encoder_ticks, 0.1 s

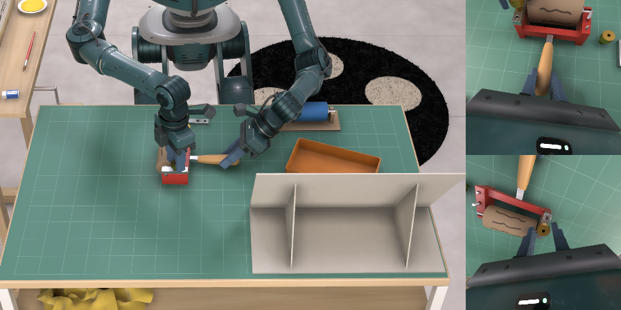R joints 84 11 -80 55 -100 94 107, 588 -80 69, 0 0 -100, 90 44 0, 32. L joints 44 17 -31 78 -108 85 -70, 540 43 19, 4 -70 -72, -97 13 -18, 25. Torso joints 343. Base. Camera 1904 -114 1344, -72 9 -69, 11 99 2
3004,2176,1141,2678,909,3122,3267,32,2545,2238,1694,2941,816,3013,1252,25,343,0,0,2048

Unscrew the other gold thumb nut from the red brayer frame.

2998,2175,1153,2679,897,3125,3589,32,2547,2237,1693,2937,816,3017,1248,0,343,0,0,2048
